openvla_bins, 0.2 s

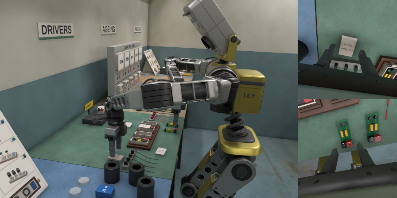R 144 124 1276, -4 96 29, 20 -28 94, 47. L -140 215 1002, -4 96 29, 27 -27 92, 58. Base. Camera 545, 4 -96 -29

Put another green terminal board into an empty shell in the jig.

128 128 128 128 128 128 109 128 128 128 128 128 128 134 129 128 128
